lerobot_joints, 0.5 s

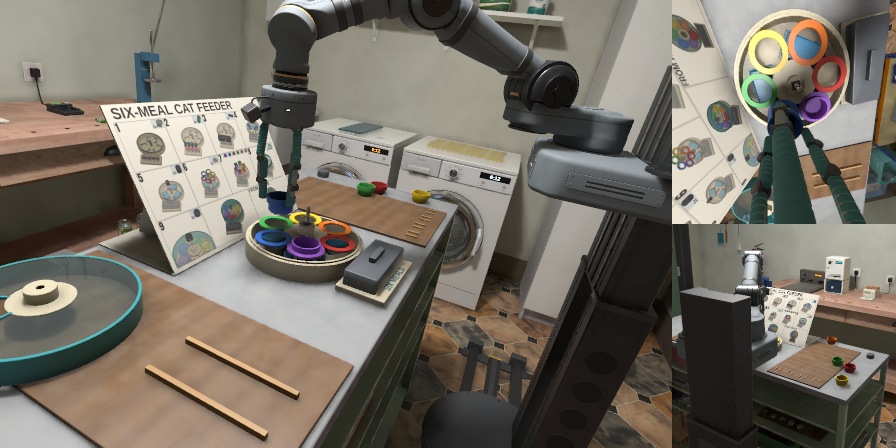R joints -36 2 60 57 -21 75 74, 594 365 143, 0 0 -100, -88 -48 0, 56. Torso joints 880. Base. Camera 218 1019 409, 33 -86 -39, -90 -41 13
{"j1.pos": -36.2, "j2.pos": 2.3, "j3.pos": 59.7, "j4.pos": 56.8, "j5.pos": -21.1, "j6.pos": 74.7, "j7.pos": 74.4, "grip.pos": 44, "t1.pos": 879.6, "forward.pos": 0.0, "left.pos": 0.0, "turn_left.pos": 0.0}

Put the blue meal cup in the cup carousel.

{"j1.pos": -37.1, "j2.pos": 2.1, "j3.pos": 65.9, "j4.pos": 53.8, "j5.pos": -19.6, "j6.pos": 70.4, "j7.pos": 77.4, "grip.pos": 42, "t1.pos": 879.7, "forward.pos": 0.0, "left.pos": 0.0, "turn_left.pos": 0.0}
